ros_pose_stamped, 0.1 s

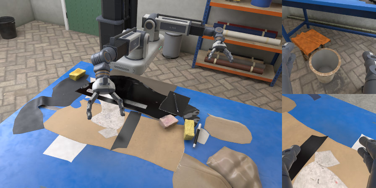R 222 -890 97, 46 -70 -54, -79 -61 11, 113, tips 0 -66 146, 12 65 147, -12 65 147. L 616 -8 7, 26 -88 -39, -96 -27 -1, 126, tips 0 75 145, 12 -74 147, -12 -74 147. Camera 546 -1435 690, -25 75 -61, 93 36 6
right_pose: {position: {x: 0.2224, y: -0.8899, z: 0.0966}, orientation: {x: 0.800, y: -0.363, z: 0.405, w: 0.254}}
right_gripper: {position: 0.1135}
right_thumb: {thumb_x: 0.0000, thumb_y: -0.0657, thumb_z: 0.1456}
right_index: {index_x: 0.0115, index_y: 0.0649, index_z: 0.1465}
right_middle: {middle_x: -0.0115, middle_y: 0.0649, middle_z: 0.1467}
left_pose: {position: {x: 0.6156, y: -0.0078, z: 0.0072}, orientation: {x: 0.663, y: -0.505, z: 0.444, w: 0.329}}
left_gripper: {position: 0.1261}
left_thumb: {thumb_x: 0.0000, thumb_y: 0.0752, thumb_z: 0.1454}
left_index: {index_x: 0.0115, index_y: -0.0741, index_z: 0.1465}
left_middle: {middle_x: -0.0115, middle_y: -0.0741, middle_z: 0.1465}

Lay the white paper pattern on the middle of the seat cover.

right_pose: {position: {x: 0.1882, y: -0.9332, z: 0.0924}, orientation: {x: 0.777, y: -0.362, z: 0.438, w: 0.271}}
right_gripper: {position: 0.1139}
right_thumb: {thumb_x: 0.0000, thumb_y: -0.0663, thumb_z: 0.1456}
right_index: {index_x: 0.0115, index_y: 0.0650, index_z: 0.1464}
right_middle: {middle_x: -0.0115, middle_y: 0.0652, middle_z: 0.1465}
